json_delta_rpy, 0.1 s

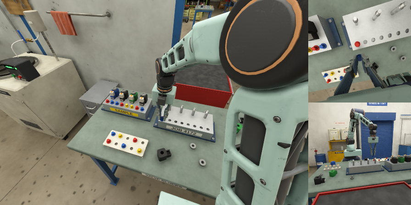R 409 237 142, -1 0 -100, 0 -100 0, 14. Base. Head 17 44. Camera -1 159 640, 69 21 -69, 29 -96 0

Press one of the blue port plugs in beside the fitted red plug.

{"arm": {"position": {"x": 10.7, "y": -8.6, "z": 1.4}, "grip": 0.05}}
